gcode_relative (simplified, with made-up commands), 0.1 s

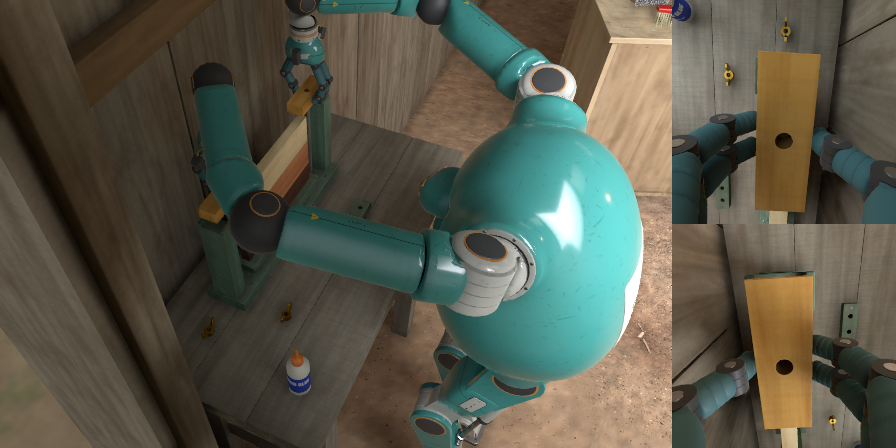R 545 -199 294, 0 1 -100, -100 1 0, 34, tips 0 -26 145, 12 25 146, -12 25 146. L 547 155 296, -2 14 -99, 100 1 -2, 34, tips 0 26 145, 12 -25 146, -12 -25 146. Base. Camera -11 824 1162, 28 -60 -75, -91 -42 0

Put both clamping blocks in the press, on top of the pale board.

T1 G91 G1 X0.2 Y-0.2 Z-1.6 A0.0 B0.0 C0.0 S19.5
T2 G91 G1 X-0.6 Y-0.6 Z-3.1 A0.0 B0.0 C0.0 S19.5
